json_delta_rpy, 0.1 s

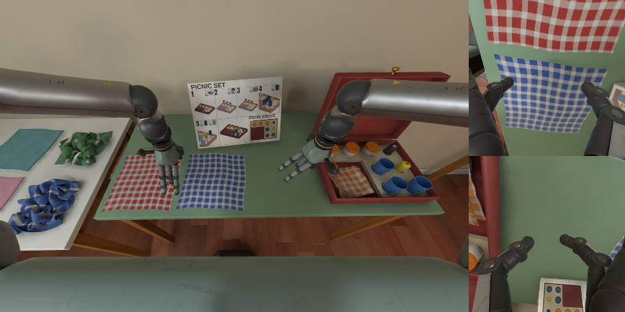R 462 -275 123, 1 0 -100, -33 95 0, 36, tips 0 -27 145, 23 102 129, 0 26 146, -23 102 129. L 466 223 107, -1 0 -100, 100 1 -1, 96, tips 0 59 145, 23 -100 131, 0 -55 147, -23 -102 130. Base. Head 0 54. Camera 128 -1 668, 58 0 -81, 0 -100 0

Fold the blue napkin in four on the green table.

{"right": {"position": {"x": 0.7, "y": 10.3, "z": -0.7}, "rotation": {"roll": 0.0, "pitch": -0.2, "yaw": 2.9}}, "left": {"position": {"x": 0.5, "y": -1.0, "z": -1.7}, "grip": 0.64, "thumb": {"thumb_x": 0.0, "thumb_y": -2.0, "thumb_z": 0.1}, "middle": {"middle_x": 0.0, "middle_y": 3.9, "middle_z": 0.0}}}
